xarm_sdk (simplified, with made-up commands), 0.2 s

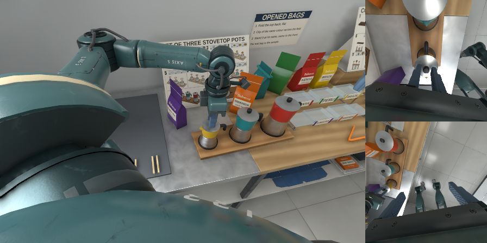R 477 -54 376, 0 0 -100, 0 -100 0, 110. L 420 253 139, 1 -1 -100, -71 -71 0, 24. Base. Head 45 47. Camera 86 56 536, 48 48 -73, 71 -71 0
right.set_servo_cartesian([477.5, -54.4, 376.2, 180.0, 0.0, 0.0])
right.set_gripper_position(850)
left.set_servo_cartesian([420.5, 253.1, 138.6, -179.9, -0.8, -44.9])
left.set_gripper_position(189)
base.move(0.0, 0.0, 0.0)
head.move(45.0, 46.9)

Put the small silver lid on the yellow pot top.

left.set_servo_cartesian([420.5, 253.1, 146.6, -179.9, -0.8, -44.9])
left.set_gripper_position(228)
base.move(0.1, -0.1, 0.0)
